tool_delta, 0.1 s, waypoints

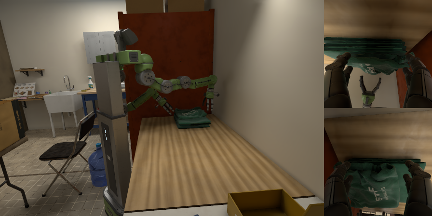R 400 398 1508, -13 99 8, 4 8 -100, 126, tips 19 -72 147, 18 72 147, -18 72 147, -18 -72 147. L 67 421 1541, 68 73 3, -5 0 100, 126, tips 18 72 147, 18 -71 147, -18 -72 147, -18 72 147. Base. Camera 533, -1 25 97, 100 5 0

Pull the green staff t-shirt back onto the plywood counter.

R493494491500500501497t500503501i500496501m500496501r500505502 L484500494500510500499t500497501i500503501m500505501r500496501 B500500500
